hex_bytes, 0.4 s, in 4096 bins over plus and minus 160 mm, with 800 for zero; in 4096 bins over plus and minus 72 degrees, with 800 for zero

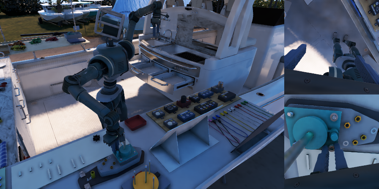R -149 768 720, 0 100 0, -64 0 -77, 14. L 115 330 1574, 0 100 0, -31 0 -95, 110. Base. Camera 865, 0 51 86, 100 0 0

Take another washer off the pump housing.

8018007D5800800800EA9800800800800800800000800800800
